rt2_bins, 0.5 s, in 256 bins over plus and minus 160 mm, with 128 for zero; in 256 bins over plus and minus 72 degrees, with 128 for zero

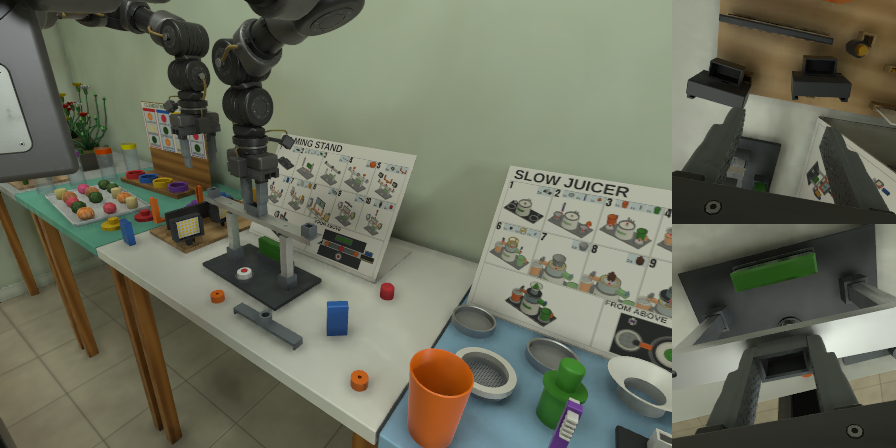R 432 56 173, 0 0 -100, 18 -98 0, 36. L 425 336 219, 0 0 -100, 98 18 0, 60. Base. Camera 109 -587 448, 60 69 -41, 76 -64 2

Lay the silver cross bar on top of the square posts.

0 128 127 120 128 128 128 138 128 128 128 128 128 128 117 128 128 128
